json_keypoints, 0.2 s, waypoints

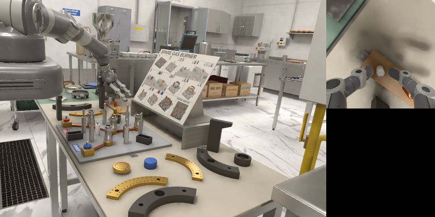R 531 681 46, 23 12 -97, 61 -79 5, 30, tips 0 -28 176, 30 124 157, 0 25 178, -30 124 157. Base. Camera 66 -740 405, 49 83 -27, 87 -49 8
{"arm": {"points": [503.3, 666.5, 161.7, 516.1, 700.3, 44.6, 546.6, 661.2, 47.1], "thumb": [0.0, -27.6, 175.5], "index": [30.3, 124.2, 156.9], "middle": [0.0, 25.4, 177.7], "ring": [-30.3, 124.3, 156.7]}, "base": [0.0, 0.0, 0.000]}

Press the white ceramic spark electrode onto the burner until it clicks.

{"arm": {"points": [503.1, 666.7, 161.6, 515.8, 700.5, 44.5, 546.3, 661.3, 47.0], "thumb": [0.0, -27.5, 175.0], "index": [30.3, 124.1, 157.0], "middle": [0.0, 25.8, 177.8], "ring": [-30.3, 124.4, 156.6]}}
